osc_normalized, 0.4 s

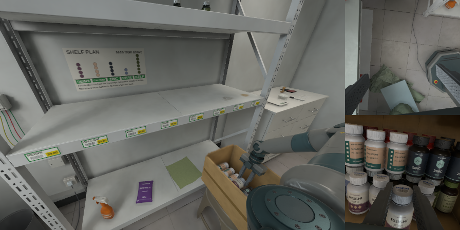R 227 -718 383, 6 20 -98, -96 27 -1, 37. L 503 548 1105, 0 0 -100, 0 -100 0, 128. Base. Head -40 28. Camera 123 -60 1107, 68 -57 -46, -64 -77 0

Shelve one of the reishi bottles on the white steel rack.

[0.211, -0.075, 0.417, -0.083, -0.094, 0.167, 1.00, 0.000, 0.000, 0.000, 0.000, 0.000, 0.000, -1.00, 0.000, 0.000, 0.000, 0.000, 0.000]
